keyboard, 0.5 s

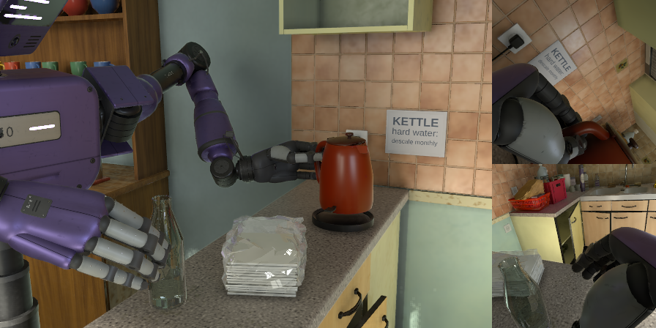R -248 374 925, 32 72 62, 93 -10 -37, 150, tips 26 -6 218, 37 170 220, 7 170 219, -22 171 213, -48 168 186. L 236 354 1619, 77 -9 -64, -63 10 -77, 0, tips 25 -73 215, 36 -93 220, 8 -88 216, -21 -85 211, -47 -97 191. Camera 552, -1 23 97, 100 2 0

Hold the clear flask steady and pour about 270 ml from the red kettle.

R> x1 L> a2 f8 w1 j1
